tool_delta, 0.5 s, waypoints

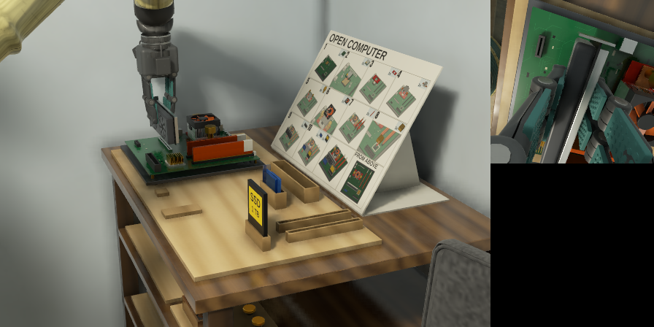R -192 433 1501, 1 100 0, 93 -1 37, 24. Camera 544, 0 35 94, 100 1 0

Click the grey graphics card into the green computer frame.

R499500505503500501477
